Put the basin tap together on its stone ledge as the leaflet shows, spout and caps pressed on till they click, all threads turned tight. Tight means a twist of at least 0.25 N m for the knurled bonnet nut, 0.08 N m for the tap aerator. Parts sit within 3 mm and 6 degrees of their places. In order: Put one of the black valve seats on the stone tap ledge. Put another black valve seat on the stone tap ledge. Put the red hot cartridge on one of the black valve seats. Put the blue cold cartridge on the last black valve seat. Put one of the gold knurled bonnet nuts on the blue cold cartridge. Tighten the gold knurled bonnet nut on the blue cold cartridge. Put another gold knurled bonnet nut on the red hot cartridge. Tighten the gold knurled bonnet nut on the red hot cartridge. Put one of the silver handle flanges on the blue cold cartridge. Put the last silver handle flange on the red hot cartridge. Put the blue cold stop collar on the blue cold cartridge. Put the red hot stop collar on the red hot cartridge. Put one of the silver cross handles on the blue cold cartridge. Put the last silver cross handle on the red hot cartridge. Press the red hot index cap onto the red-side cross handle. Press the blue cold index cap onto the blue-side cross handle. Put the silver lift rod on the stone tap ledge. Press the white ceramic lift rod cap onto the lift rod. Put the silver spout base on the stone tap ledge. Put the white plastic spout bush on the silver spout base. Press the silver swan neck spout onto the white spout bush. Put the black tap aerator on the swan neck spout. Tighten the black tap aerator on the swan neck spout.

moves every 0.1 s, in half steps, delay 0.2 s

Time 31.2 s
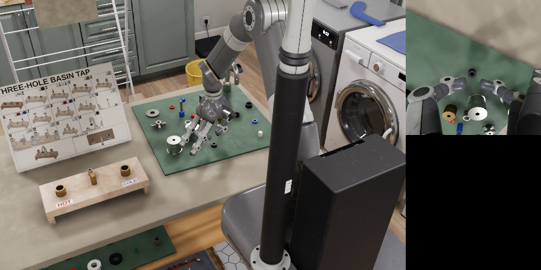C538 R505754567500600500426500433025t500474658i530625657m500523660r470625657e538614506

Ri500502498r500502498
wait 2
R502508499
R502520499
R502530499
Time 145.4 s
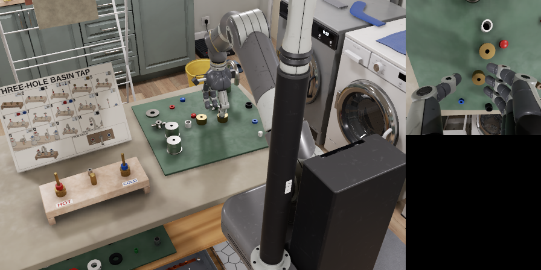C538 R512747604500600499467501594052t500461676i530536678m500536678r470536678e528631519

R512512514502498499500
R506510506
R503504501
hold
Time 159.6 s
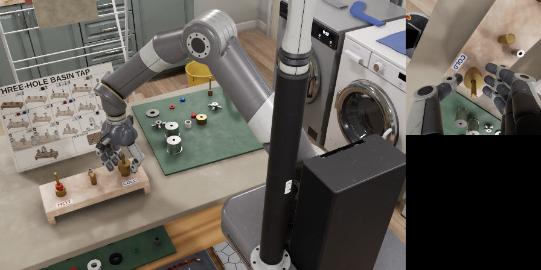C538 R432742517500600500405500531048t500463676i530534678m500535678r470534678e503614480

R499500503500394500500
R498500501500394500500
R498500501500394500500
R498500501500394500500
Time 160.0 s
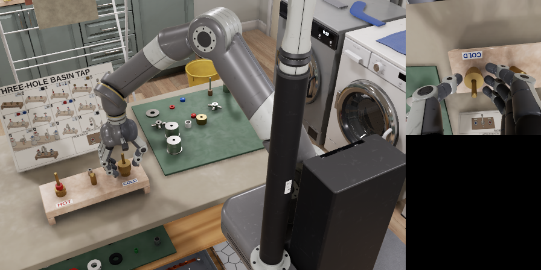C538 R432742517500600500413500451048t500463676i530534678m500535678r470534678e506615486

R498500501500396500500
R498500501500396500500
R498500501500394500500
R498500501500394500500
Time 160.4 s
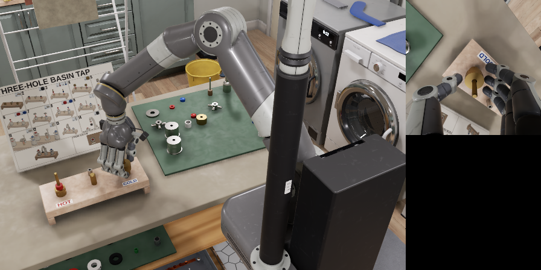C538 R432742518500600500476500403048t500463676i530534678m500535678r470534678e509617492

R500500500500396500500t500504500i500496500m500496500r500496500
R500502500500412500500t500511500i500489500m500488500r500489500
R500500500500434500500t500508498i500496499m500496499r500497499
R498500501500464500500t500516495i500494498m500492498r500494498
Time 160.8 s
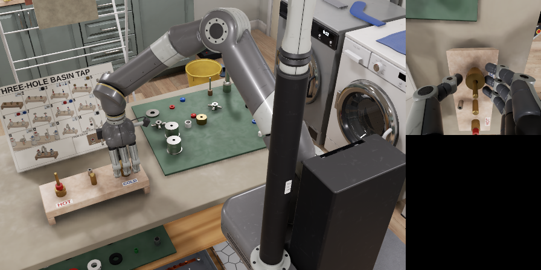C538 R432742518500600500550500413043t500467676i530530678m500533678r470530678e512619498

R499500503t500523490i500491496m500487495r500491496
R500500500500500500500t500524489i500489496m500484495r500489496
Rt500525490i500487497m500478494r500487497
Rm500476494
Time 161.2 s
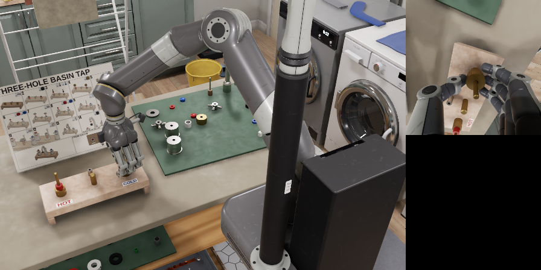C538 R431742518500600500563500423034t500476673i530520674m500533678r470520674e512620499

Rm500475494
Ri500497500m500473493r500497500
Rt500520493i500499501m500474494r500500501
R504498495500504500500t500516494i500502501m500477494r500502501
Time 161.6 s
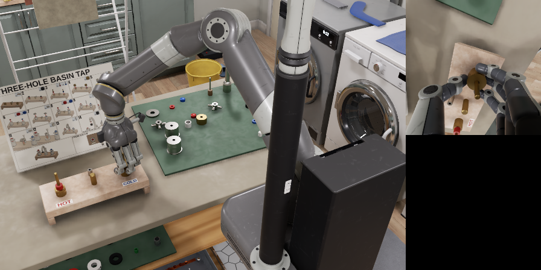C538 R431742518500600500563500423033t500478673i530512673m500534678r470512673e512620500

R505500497500528500500t500514495i500504501m500481496r500504502
R505500497502556499500t500512496i500505501m500483496r500505502
R505500497502582499500t500510497i500504501m500484497r500505502
R507500496500600500500t500509497i500503501m500483496
R507500496501606502500t500508497i500503501
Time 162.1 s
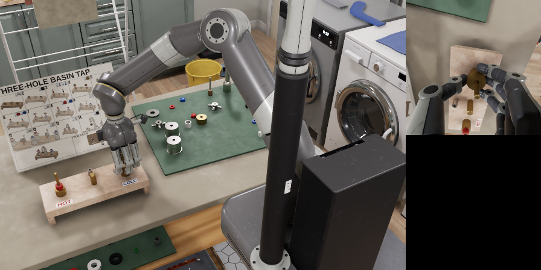C538 R431742518500600500538500408034t500476674i530516675m500534679r470516675e511619497

R507502496500608500500m500484496r500502500
R504500495500608500500
R504500495500608500500t500510497r500501500
R504502495500608500500t500512496i500499500m500484496r500499500
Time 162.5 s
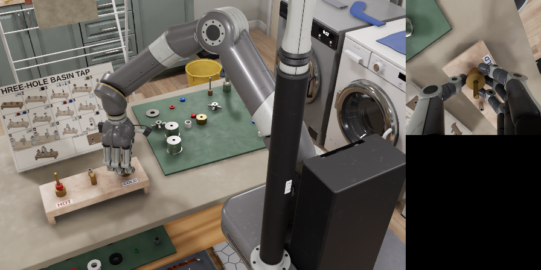C538 R432742518500600500460500408034t500475675i530519676m500533679r470519676e509616491

R503502494500608500500t500513496i500498500r500498500e481492465
R502500495500608500500t500514496m500483496
R501500493500608500500i500498500m500482496r500498500
R499502494500608500500
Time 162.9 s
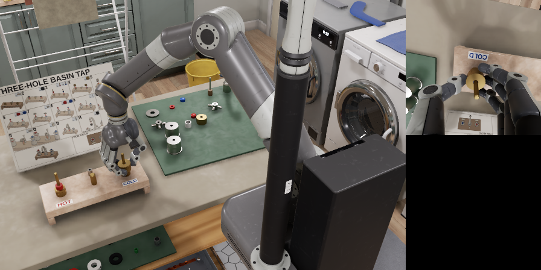C538 R433742517500600500406500467034t500475675i530518676m500533679r470518676e505614484

R497502495500606500500t500510496i500501500m500485496r500501500
R497502495500606500500t500508498m500485497
R495502496500608500500t500507498i500503501m500486497r500503501
R495502496500608500500m500485497
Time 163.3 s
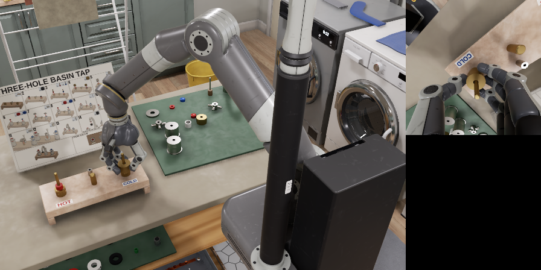C538 R433742516500600500412500547034t500476675i530517676m500533679r470517676e502614477

R495502496500606500500t500507498
R495502498500606500500
R495502498500608500500t500506498
R496502500500608500500
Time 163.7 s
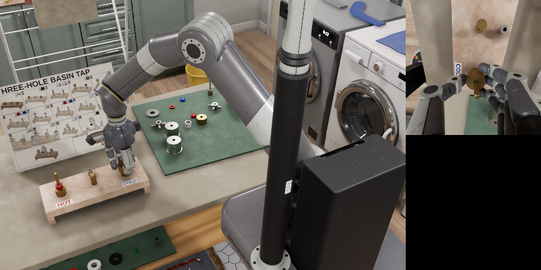C538 R433742516500600500474500597034t500475675i530519676m500533679r470520677e498614471

R496502500500606500500i500501500r500501500
R496502502500606500500m500486496
R496502502500608500500
R496502502500608500500t500508498
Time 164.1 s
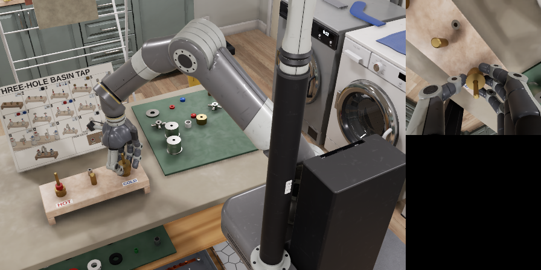C538 R432742516500600500553500585035t500475675i530520677m500532679r470520677e493616465

R497502504500606500500t500509498i500499500r500499500e472516460
R497502504502606499500t500510497m500485496
R500502504502602499500i500498499r500498499
R500502504500588500500i500499500
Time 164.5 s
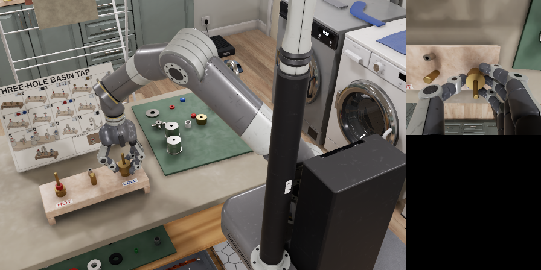C538 R431742516500600499598500519034t500475675i530520677m500532679r470520677e488619457

R502502504500568500500t500508498
R501502502500538500500r500500501
Rr500501501
Rt500507498m500486497
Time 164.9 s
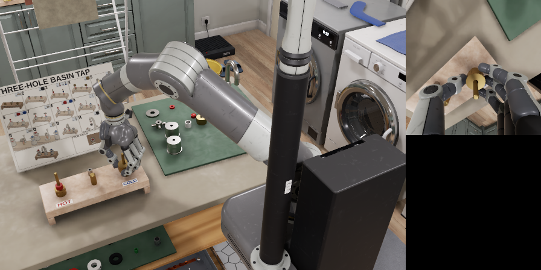C538 R431742517500600500592500460034t500475675i530519676m500532679r470519676e485622452

Ri500501500m500487497
Rt500505499m500490498
Rt500502499i500501500m500497499
Rt500499500m500501500r500501500
Rt500498500i500502500m500502500r500502500
Rt500497500i500503500m500503500r500504500
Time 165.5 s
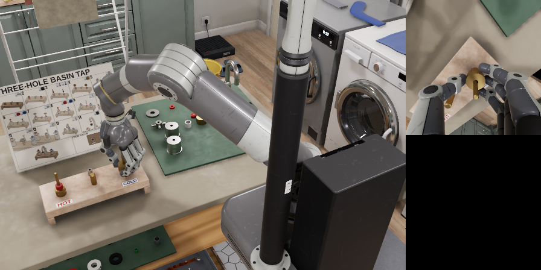C538 R431742517500600500591500458036t500474675i530520677m500534679r470519677e485622452

Rt500496500i500505500m500504500r500505500
Rt500492500i500510501m500505499r500510501
Ri500510501m500501499r500509501
Rm500497499r500507501
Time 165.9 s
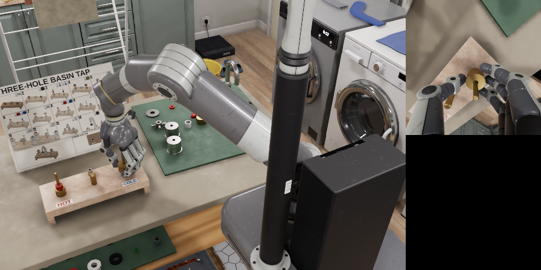C538 R431743517500600500591500458045t500470676i530525677m500538679r470525677e485622452

Ri500504501m500495500
R500498500500496500500t500498500i500504501m500497500r500504500
R502498499500474500500r500503500
R501500497500446500500i500502500
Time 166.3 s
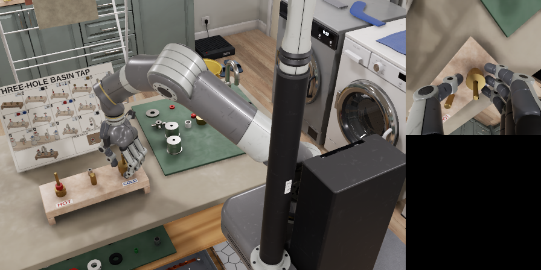C538 R431743517500600500591500459047t500465676i530532678m500535678r470532678e485622452

R501500497500420500500
R501500497500402500500
R500500496500394500500
R500500496500394500500
